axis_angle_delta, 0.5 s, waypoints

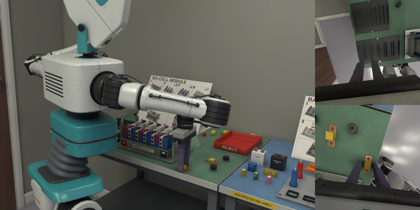R 380 -208 836, 0 0 -100, -92 -39 0, 40. L 300 431 1027, 0 0 -100, 30 -95 0, 22. Base. Camera -478 -1123 1399, 60 76 -24, 79 -61 3

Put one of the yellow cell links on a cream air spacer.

right position: 0.0 0.0 0.0; rotation: -0.10 0.09 0.99 0.1; gripper: 0.0
base: 0.0 0.0 0.0
